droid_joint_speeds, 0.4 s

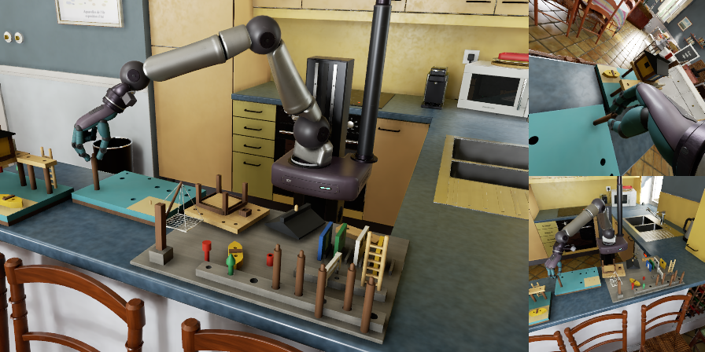R joints 30 35 -23 76 23 33 -18, 529 -446 126, 1 -6 -100, 74 -67 5, 15, tips 15 32 124, 24 61 125, 7 62 126, -10 41 61, -21 39 56. Torso joints 642. Base. Camera 1315 393 496, -85 -37 -36, -41 91 3

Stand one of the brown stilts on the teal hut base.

[0.00, -0.01, 0.00, -0.01, -0.01, 0.01, 0.00, 1.00, 0.000, 0.008, 0.000, 0.000, -0.008, 0.000, 0.001, -0.008, 0.001, 0.000, 0.000, 0.000, 0.000, 0.000, 0.000, 0.000, 0.000, 0.000, 0.000]
